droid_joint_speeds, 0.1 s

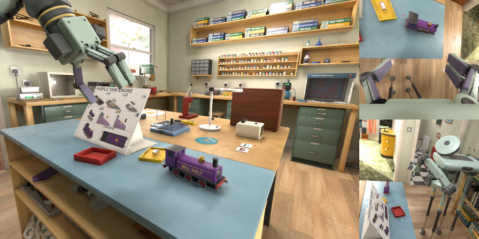R joints -99 103 34 131 46 88 -57, 494 39 266, 41 -31 -86, 3 -94 35, 119. Torso joints 539. Base. Camera 258 -314 294, 80 56 -20, 57 -82 2

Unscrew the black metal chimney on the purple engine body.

[0.23, -0.17, 0.19, 0.14, 0.39, -0.25, 0.35, 0.17, 0.000, 0.000, 0.000, 0.00]
